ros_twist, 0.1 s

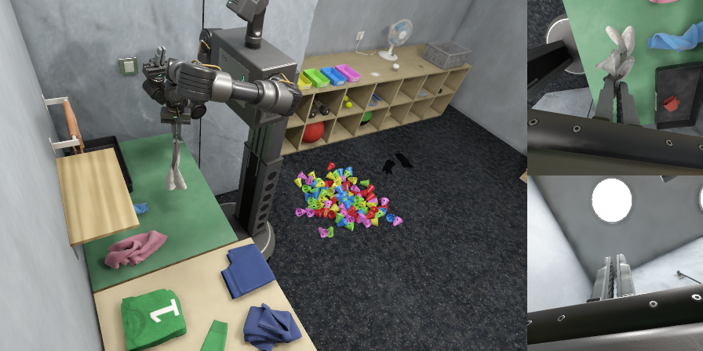R 344 -195 1444, -11 29 95, -99 -10 -8, 6. L 390 14 1186, 0 0 -100, 87 -50 0, 7. Base. Camera 853 1022 2058, -51 -52 -69, -80 59 15

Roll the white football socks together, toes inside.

right_twist: {linear: {x: 0.000, y: 0.000, z: 0.000}, angular: {x: 0.00, y: 0.00, z: 0.00}}
right_gripper: {position: 0.008}
left_twist: {linear: {x: 0.000, y: 0.000, z: 0.000}, angular: {x: 0.00, y: 0.00, z: 0.00}}
left_gripper: {position: 0.007}
cmd_vel: {linear: {x: 0.000, y: 0.000}, angular: {z: 0.57}}
